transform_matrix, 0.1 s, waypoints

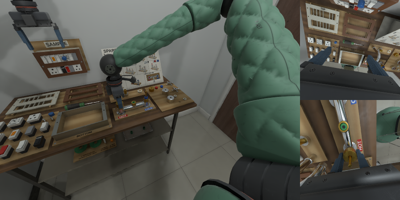R 613 -58 916, 0 0 -100, -100 -2 0, 38. L 827 187 1176, 0 0 -100, 0 -100 0, 110. Base. Head -23 38. Camera 142 -33 1294, 72 -31 -62, -39 -92 0
right matrix: 0.020 -1.000 0.002 0.613 -1.000 -0.020 0.001 -0.058 -0.001 -0.002 -1.000 0.916; gripper: 0.038
left matrix: 1.000 0.000 -0.003 0.827 0.000 -1.000 0.001 0.187 -0.003 -0.001 -1.000 1.176; gripper: 0.110
base: 0.000 0.000 0.000
head: -0.402 0.663

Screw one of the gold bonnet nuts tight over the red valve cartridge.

right matrix: 0.020 -1.000 0.001 0.613 -1.000 -0.020 0.000 -0.058 0.000 -0.001 -1.000 0.917; gripper: 0.048
left matrix: 1.000 0.000 -0.002 0.827 0.000 -1.000 0.001 0.187 -0.002 -0.001 -1.000 1.176
base: 0.000 -0.001 0.001
head: -0.391 0.662
